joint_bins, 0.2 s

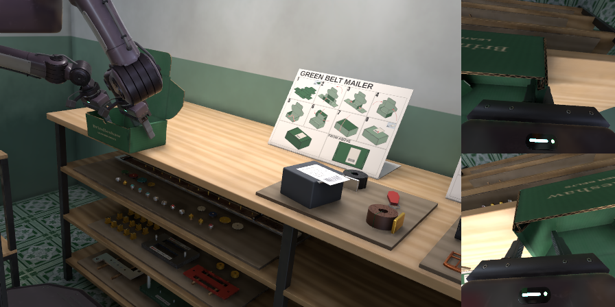R joints 14 34 -65 107 3 -69 72, 419 -68 857, 50 0 -87, 7 100 5, 55. L joints -9 31 -37 108 5 -61 43, 421 147 838, 47 0 -88, -1 100 0, 9. Torso joints 853. Base. Camera -455 -1148 1282, 73 60 -33, 65 -75 8

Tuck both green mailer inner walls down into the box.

124 125 139 117 110 135 119 34 128 128 128 128 128 128 128 3 128 128 128 128
